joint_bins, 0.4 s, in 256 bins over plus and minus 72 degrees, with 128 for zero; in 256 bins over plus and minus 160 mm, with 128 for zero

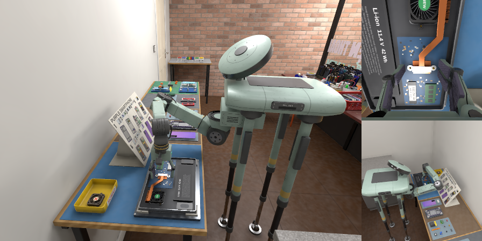R joints 15 111 -73 121 -64 93 13, 469 296 30, 0 1 -100, 99 11 1, 76. Torso joints 521. Base. Camera 261 961 651, 16 -88 -45, -98 -18 0

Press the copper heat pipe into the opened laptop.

128 129 129 127 130 129 127 164 128 128 128 128
